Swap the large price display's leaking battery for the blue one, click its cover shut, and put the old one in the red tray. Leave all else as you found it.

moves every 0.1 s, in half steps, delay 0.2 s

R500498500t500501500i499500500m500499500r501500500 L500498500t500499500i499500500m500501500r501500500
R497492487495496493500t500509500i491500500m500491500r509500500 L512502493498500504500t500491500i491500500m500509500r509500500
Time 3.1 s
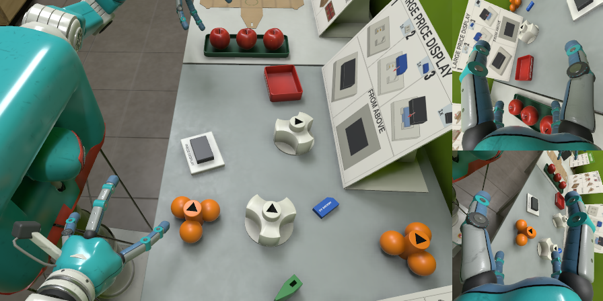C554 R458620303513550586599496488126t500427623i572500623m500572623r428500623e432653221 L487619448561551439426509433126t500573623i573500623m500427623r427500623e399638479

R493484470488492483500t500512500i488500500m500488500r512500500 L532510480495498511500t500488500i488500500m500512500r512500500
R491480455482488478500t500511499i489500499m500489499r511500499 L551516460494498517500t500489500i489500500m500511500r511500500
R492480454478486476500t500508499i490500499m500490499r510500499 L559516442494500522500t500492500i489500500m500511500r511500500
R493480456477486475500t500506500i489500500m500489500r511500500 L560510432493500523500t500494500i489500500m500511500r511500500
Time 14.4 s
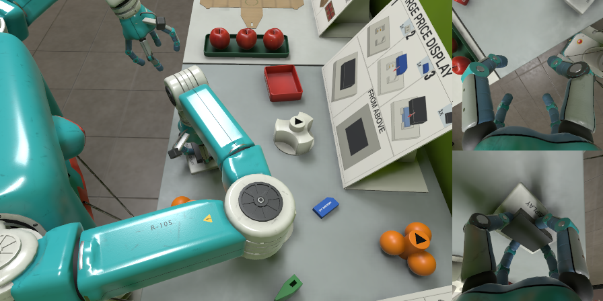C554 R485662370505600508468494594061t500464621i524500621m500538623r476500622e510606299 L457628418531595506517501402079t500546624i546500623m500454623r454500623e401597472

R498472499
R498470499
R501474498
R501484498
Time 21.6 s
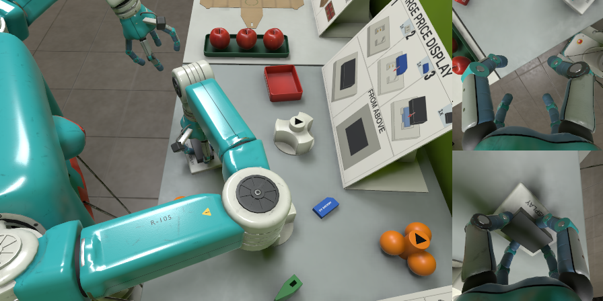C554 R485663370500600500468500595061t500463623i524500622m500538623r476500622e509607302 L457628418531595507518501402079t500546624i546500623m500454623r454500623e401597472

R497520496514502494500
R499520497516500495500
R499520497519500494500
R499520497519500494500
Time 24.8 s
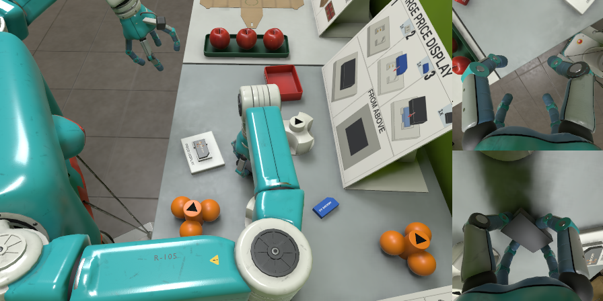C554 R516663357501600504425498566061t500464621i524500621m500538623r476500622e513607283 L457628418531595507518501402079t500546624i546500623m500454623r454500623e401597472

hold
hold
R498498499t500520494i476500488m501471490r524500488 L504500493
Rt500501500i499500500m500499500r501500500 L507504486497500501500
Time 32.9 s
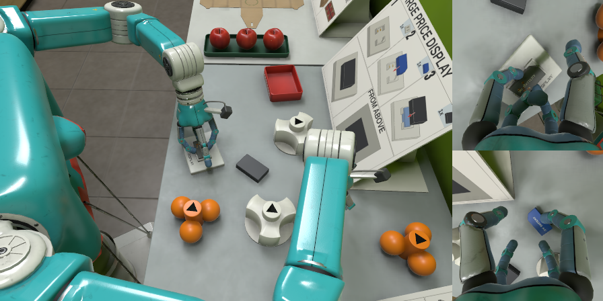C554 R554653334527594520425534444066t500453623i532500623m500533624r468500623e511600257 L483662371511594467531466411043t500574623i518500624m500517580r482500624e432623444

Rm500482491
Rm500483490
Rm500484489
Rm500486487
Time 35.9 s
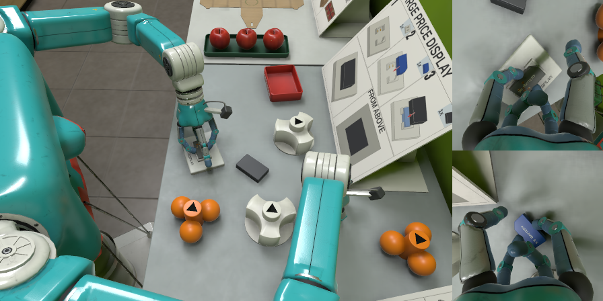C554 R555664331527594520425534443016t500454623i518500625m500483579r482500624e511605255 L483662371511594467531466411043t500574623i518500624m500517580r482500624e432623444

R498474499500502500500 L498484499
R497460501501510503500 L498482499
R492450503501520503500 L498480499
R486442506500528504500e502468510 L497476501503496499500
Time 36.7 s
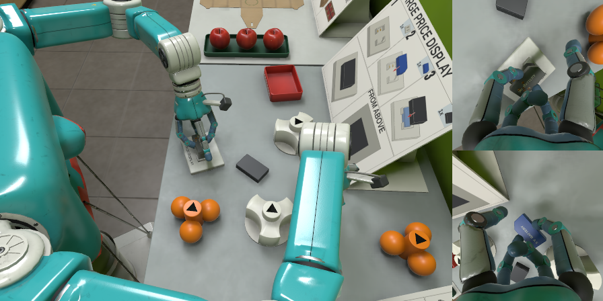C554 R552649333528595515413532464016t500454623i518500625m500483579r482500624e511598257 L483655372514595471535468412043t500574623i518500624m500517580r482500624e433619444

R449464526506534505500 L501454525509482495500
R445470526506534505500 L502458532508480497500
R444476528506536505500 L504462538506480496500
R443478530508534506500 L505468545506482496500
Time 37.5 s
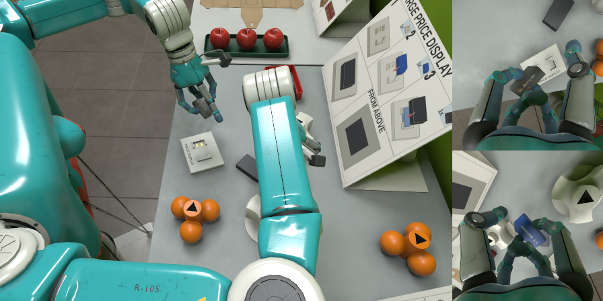C554 R530637345526596511404525515016t500454623i518500625m500483579r482500624e513592267 L485639387525596486557474422043t500574623i518500624m500517579r482500624e431606450

R443494530505534507500 L507490559504480497500
R443496530505536507500 L506492556504480497500
R441500529504536506500 L506492556504480497500
R440502531502534505500 L508494557504480497500
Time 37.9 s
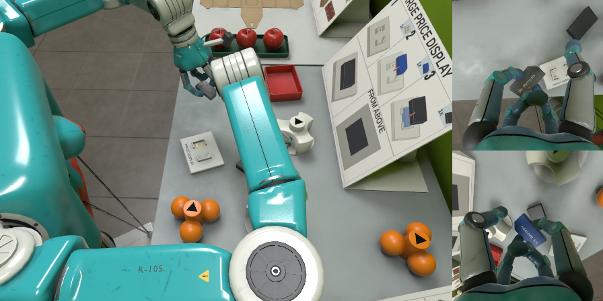C554 R519637351524596510409519537016t500454623i518500625m500483579r482500624e513592275 L487637398528596492566475429043t500574623i518500624m500517579r482500624e427604455

R442504532500534504500 L509498560502480496500
R443508530498536504500e493498559 L508498557502480496500
R446512529498536504500e491496560 L508500557502480496500e478506518
R446514529496536503500 L506502556502480496500
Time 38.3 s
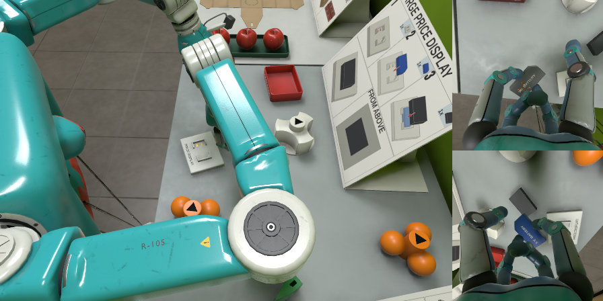C554 R504638359522597504423515562016t500454623i518500625m500483579r482500624e513592286 L489636412531595499577475441043t500574623i518500624m500517579r482500624e422604460

R447520527494534504500e483492563 L505504558502480496500
R451522527493534501500e479482561 L507500559500480496500
R453530524490534497500 L505504554500480496500
R461538521488534497500 L506506547503482495500
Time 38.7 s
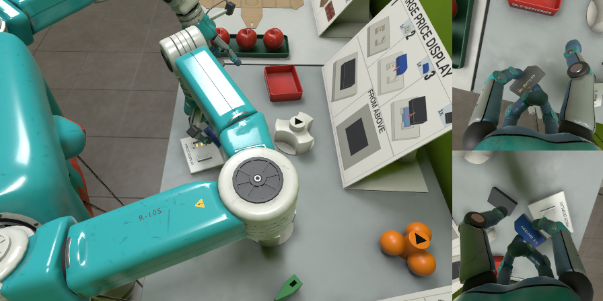C554 R494641364520598496439516578016t500454623i518500625m500483579r482500624e510591300 L491637424533594504583473452043t500574623i518500624m500517579r482500624e417604463

R469544518488532497500e478512554 L506506538503486495500
R479544512490528497500e477500542 L504504529502490496500
R488536505491524496500e484502532 L502502519502494496500
R496520500495514497500 L500502509
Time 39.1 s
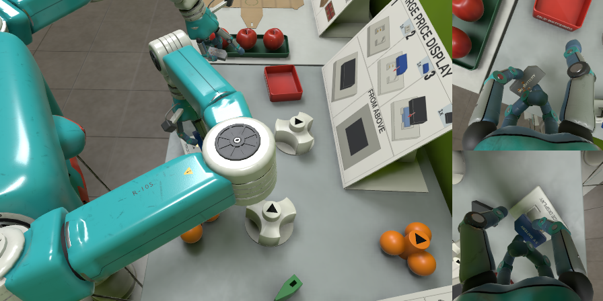C554 R486651369520596482464525590016t500454623i518500625m500483579r482500624e505592313 L492639435535593510588471464043t500574623i518500624m500517579r482500624e413605466

R498504499
hold
hold
R496506500506502492500
R495512502512504486500
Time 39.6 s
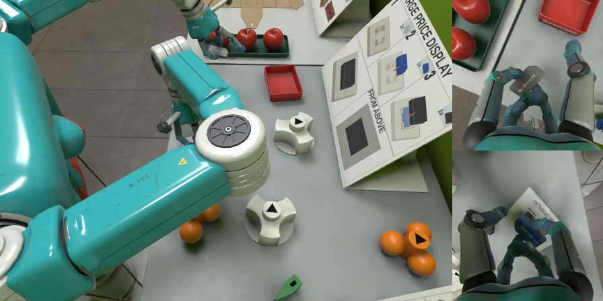C554 R485655369519595477472528592016t500454623i518500625m500483579r482500624e502592317 L492640437536593511589470465043t500574623i518500624m500517579r482500624e412606467

R495512502510504489500
R498510499
R499508497
R500502496
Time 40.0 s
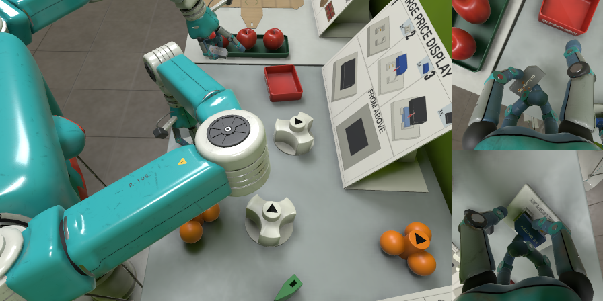C554 R484658370525595482476525594016t500454623i518500625m500483579r482500624e502593317 L492640437536593511589470465043t500574623i518500624m500517579r482500624e412606467

hold
R500498496
R499498497495500497500
R497500501488500497500
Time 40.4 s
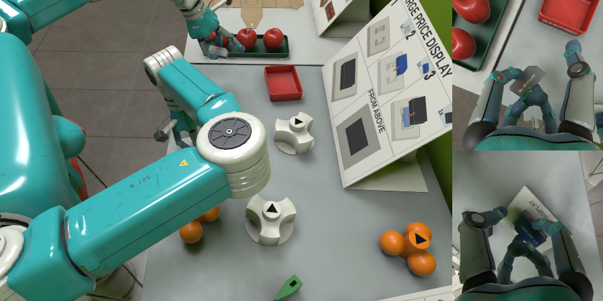C554 R484659369525595482476524594016t500454623i518500625m500483579r482500624e503593316 L492640437536593511589470465043t500574623i518500624m500517579r482500624e412606467

R496500505487500496500
R496500503489500495500
R494500499493500496500
R492498498496500500500
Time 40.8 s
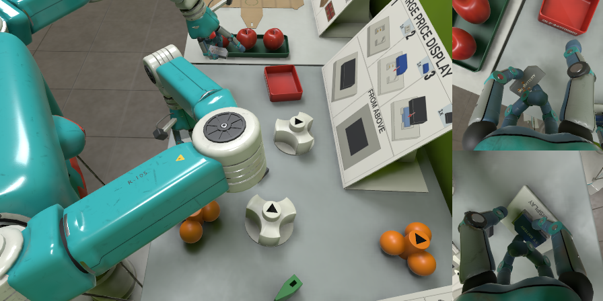C554 R484659369527593476477531592016t500454623i518500625m500483579r482500624e501594320 L492640437536593511589470465043t500574623i518500624m500517579r482500624e412606467

R496498498496500507500
R502498501495500515500
R504500500493500523500
R504502502492500525500 L498496499
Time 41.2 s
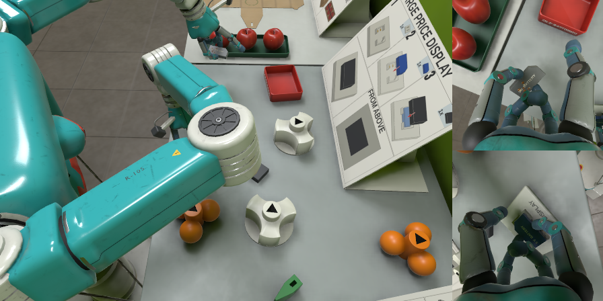C554 R484660369526592471476535591016t500454623i518500625m500483579r482500624e500594321 L492640437536593511589470465043t500574623i518500624m500517579r482500624e412606467

R502504501495500515500
R500506500499500506500
hold
R498498499500500500500
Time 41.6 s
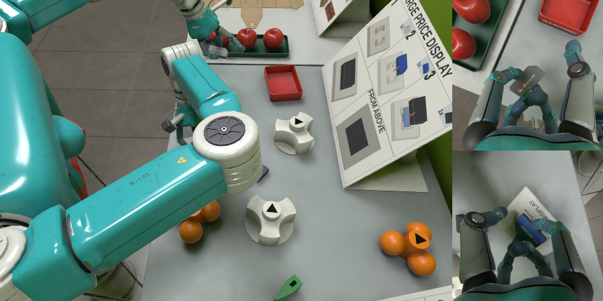C554 R484661370512593467471535589016t500454623i518500625m500483579r482500624e501598321 L492640437536593511589470465043t500574623i518500624m500517579r482500624e412606467

R498498499
hold
Ri510500500r491500500
Ri510500499r490500499
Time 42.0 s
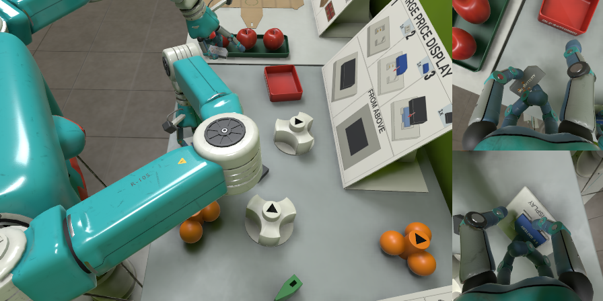C554 R484661370511594467471535589016t500454623i518500625m500483579r482500624e501598320 L492640437536593511589470465043t500574623i518500624m500517579r482500624e412606467

Ri509500498r491500498
Ri510500500r489500500
Ri505500500r495500500
Rr498500501
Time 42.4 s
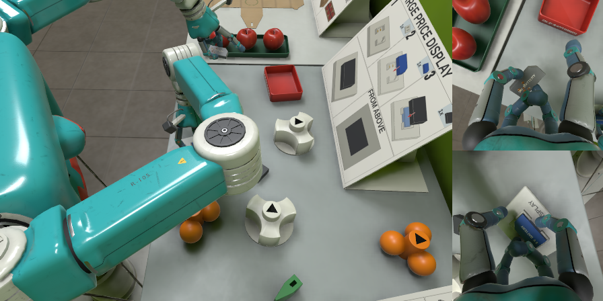C554 R484662370512594467471535589016t500454623i525500623m500483579r475500623e501598320 L492640437536593511589470465043t500574623i518500624m500517579r482500624e412606467

hold
hold
Ri499500500
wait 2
R498486499
R499474497
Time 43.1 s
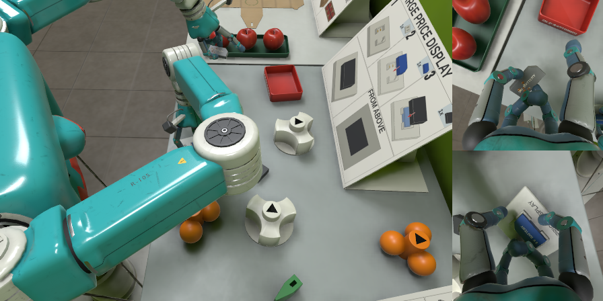C554 R484662370512594467471535589016t500453623i530500623m500483579r470500623e501598320 L492640437536593511589470465043t500574623i518500624m500517579r482500624e412606467

R501464498505508498500
R502456496511518496500
R508450493513524495500e513468473
R516448490514528494500e515466465
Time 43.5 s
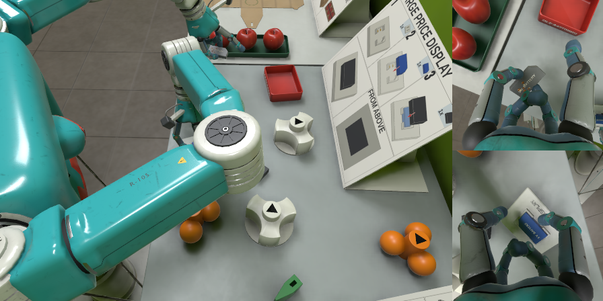C554 R485656370511594469475533591016t500453623i529500623m500483579r470500623e501596319 L492640437536593511589470465043t500574623i518500624m500517579r482500624e412606467

R526452488516530495500e517472461
R532460485515530496500e518476453
R539464484515532496500e518484455
R543470481513532495500e517486452
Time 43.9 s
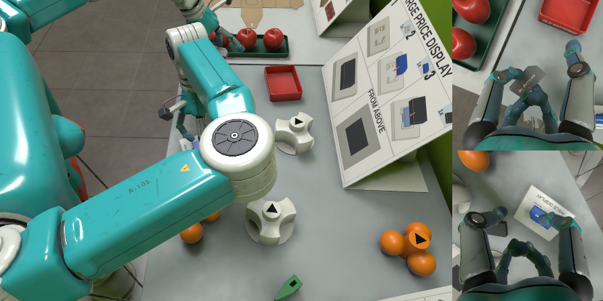C554 R489646368509597478496523597016t500453623i529500623m500483579r470500623e504589312 L492640437536593511589470465043t500574623i518500624m500517579r482500624e412606467

R548478479513532497500
R550484480512532499500
R550492480512532499500
R551498478512532499500
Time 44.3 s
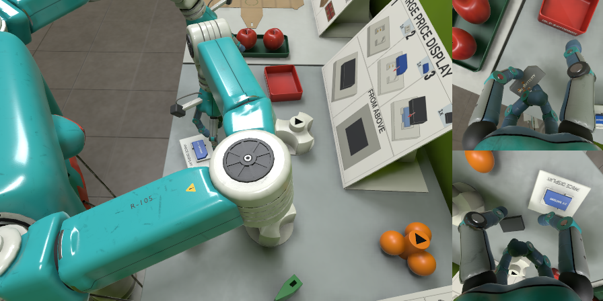C554 R499641364507599486520513597016t500453623i529500623m500483579r470500623e508586302 L492640437536593511589470465043t500574623i518500624m500517579r482500624e412605467

R548508479511532501500
R545518480511532501500
R539530484510534503500
R530540488510532503500
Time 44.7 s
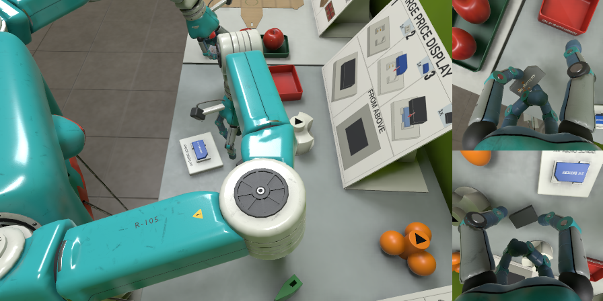C554 R510642359504600493543505590016t500453623i529500623m500483579r470500623e511587293 L492640437536593511589470465043t500574623i518500624m500517579r482500624e412605467

R517542493508528502500
R506536496507524504500
R501520498504514502500
hold
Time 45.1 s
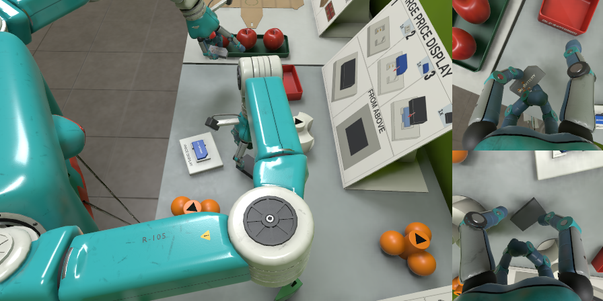C554 R516650357501600498561501580016t500453623i529500623m500483579r470500623e513593287 L492640437536593511589470465043t500574623i518500624m500517579r482500624e412606467

hold
hold
R498512499502500501500t500506501i511500500m500509518r490500500
R498528499t500500501i517500499m500544541r483500499
R498536499t500499500i516500500m500561541r485500500
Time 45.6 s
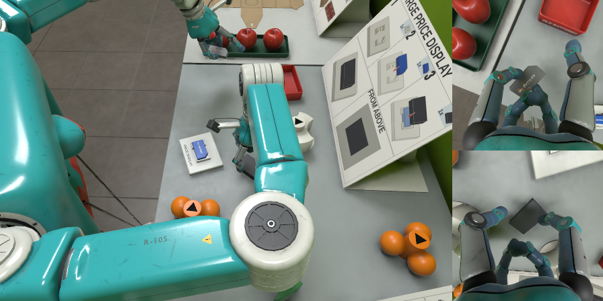C554 R516653357500600500566500576016t500453623i529500623m500483579r470500623e513594286 L492640437536593511589470465043t500574623i518500624m500517579r482500624e412605467

R498534499m500553525
R498526499i504500500m500533507r496500500
R500518500t500499500
R498516499
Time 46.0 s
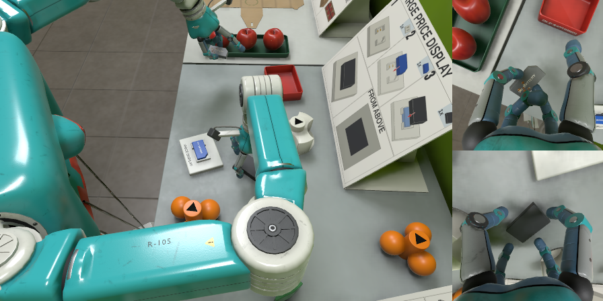C554 R516660357500600500565500576065t500454623i545500623m500532623r455500623e513599286 L492640437536593511589470465043t500574623i518500624m500517579r482500624e412605467

R498512499
R498506499
hold
hold
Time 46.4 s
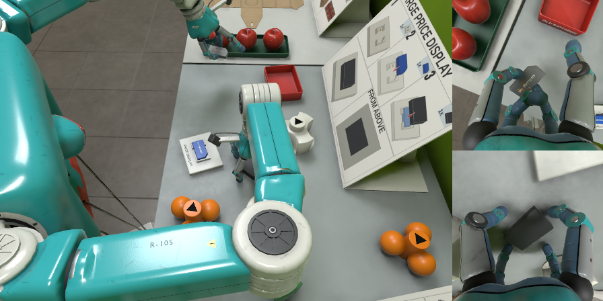C554 R516664357500600500565500576079t500453623i547500623m500546623r454500623e513601286 L492640437536593511589470465043t500574623i518500624m500517579r482500624e412605467

hold
Rt500508500i492500500m500492500r508500500
Rt500512500i488500500m500488500r512500500
Rt500512500i488500500m500488500r512500500
Rt500512500i488500500m500488500r512500500
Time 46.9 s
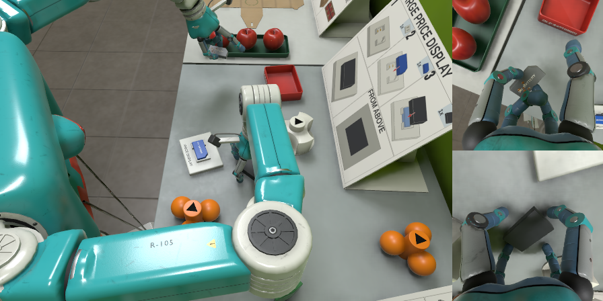C554 R516665357500600500565500576072t500457623i543500623m500543623r457500623e513601286 L492640437536593511589470465043t500574623i518500624m500517579r482500624e412605467

Rt500513500i500500499m500488500r500500499
Rt500513500i501500499m500488500
Rt500504500i497500499m500493500r503500499
Rt500511494i475500493m500483492r525500493
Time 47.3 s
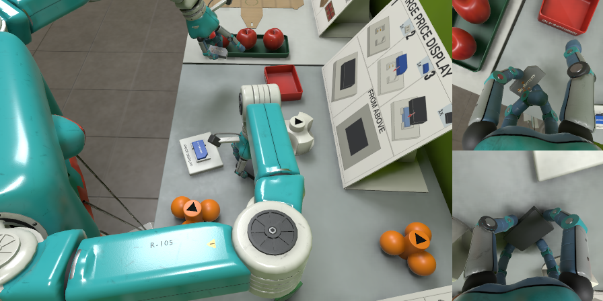C554 R516665357500600500565500576046t500471624i539500624m500530623r461500624e513601286 L492640437536593511589470465043t500574623i518500624m500517579r482500624e412605467

Rt500524485i457500480m500466477r543500480
Rt500532477i449500467m500457465r551500467
Rt500531479i450500468m500459467r550500468
Ri450500469m500459468r550500469
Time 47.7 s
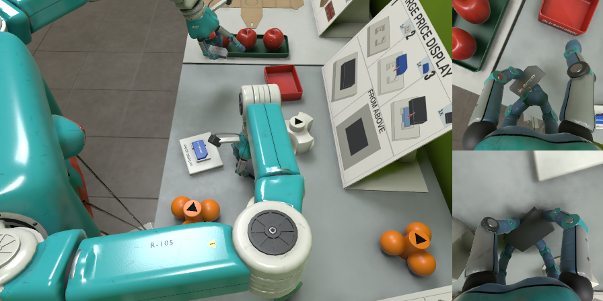C554 R516665357500600500565500576035t500476622i537500623m500525622r463500623e513601286 L492640437536593511589470465043t500574623i518500624m500517579r482500624e412605467

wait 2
R498486499e500488500
R498474499e500480500
R497460501501506498500
R491450500504512497500
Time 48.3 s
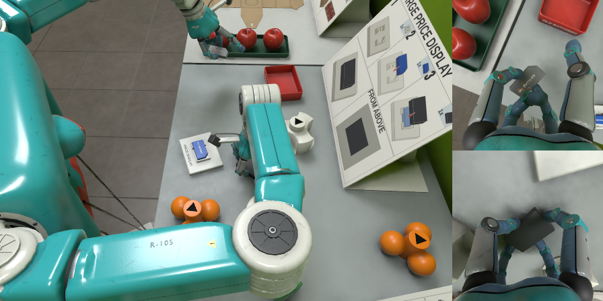C554 R516664357500600500565500576035t500477622i537500622m500525622r463500623e513600286 L492640437536593511589470465043t500574623i518500624m500517579r482500624e412606467

R475434506504518495500
R458428513504524495500
R438434523506528496500
R422450527506530496500
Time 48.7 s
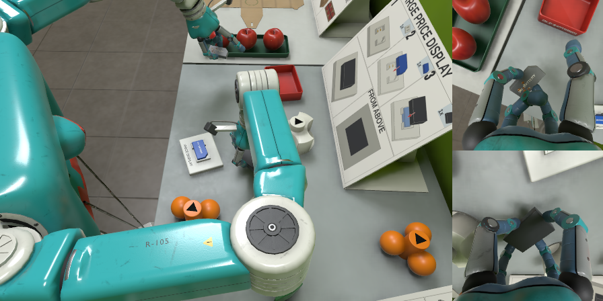C554 R514654358502600502571497570035t500477622i537500622m500525622r463500623e513594285 L492640437536593511589470465043t500574623i518500624m500517579r482500624e412606467

R413470531505530498500
R411490532505530498500
R421522530504530500500
R438546523504528500500
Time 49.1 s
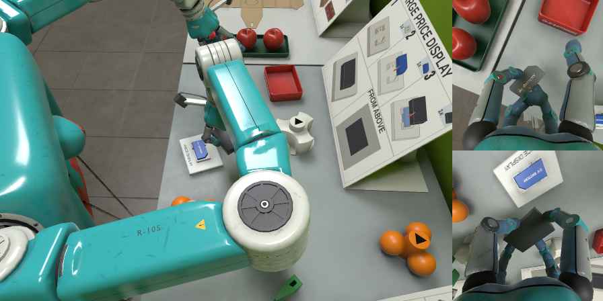C554 R499643364505600506585492553035t500477622i537500622m500525622r463500622e511588291 L492640437536593511589470465043t500574623i518500624m500517579r482500624e412606467

R463550513504522500500
R482540505504514500500e499516511
R493522501
R498504499500502500500
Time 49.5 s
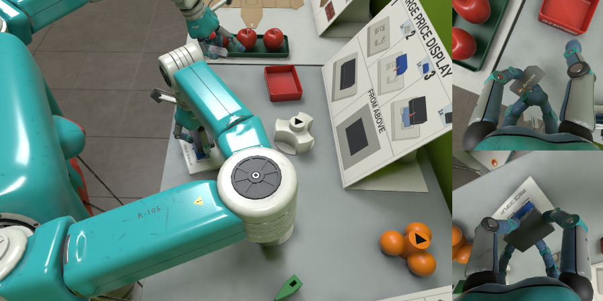C554 R485651370507599508593490535035t500477622i537500622m500525622r463500622e510591300 L492640437536593511589470465043t500574623i518500624m500517579r482500624e412606467

hold
hold
hold
hold
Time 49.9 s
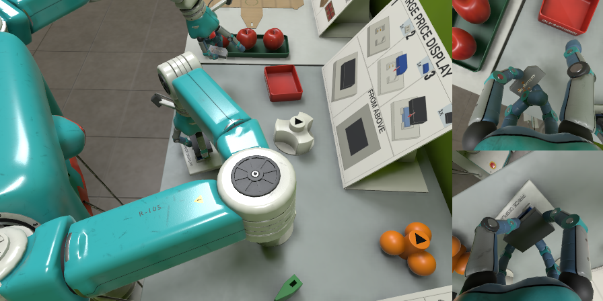C554 R485654370507599509594490532035t500477622i537500622m500525622r463500622e510592300 L492640437536593511589470465043t500574623i518500624m500517579r482500624e412606467

R495512493507500495500
R490526488512502488500
R491524491
R495514497504500497500
R497506501
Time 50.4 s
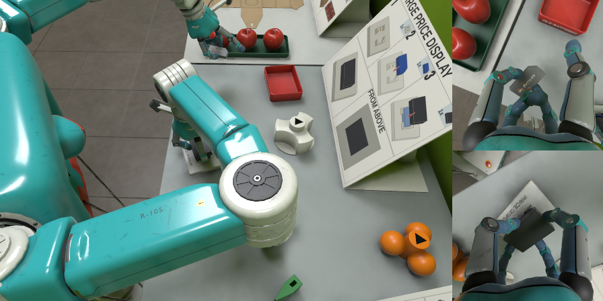C554 R484657369511598513594485531035t500477622i537500622m500525622r463500622e510593299 L492640437536593511589470465043t500574623i518500624m500517579r482500624e412606467

R497502501
R496500503
R496498503
R498498504495500497500
